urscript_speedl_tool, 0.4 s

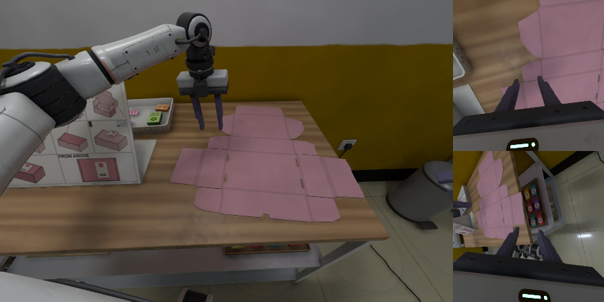R 478 316 202, -55 79 28, 71 62 -33, 50. L -50 346 454, 8 100 0, 99 -8 -9, 50. Base. Head 12 46. Camera 1170, 0 72 70, 100 0 0

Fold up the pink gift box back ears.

speedl(in_tool([0.105, -0.124, 0.219, 0.14, -0.32, -0.15]), a=5) # right
rq_move(154) # right
speedl(in_tool([0.000, 0.000, 0.000, 0.00, 0.00, 0.00]), a=5) # left
rq_move(155) # left
set_base([0.000, 0.000, 0.000])
set_head([0.00, 0.00])
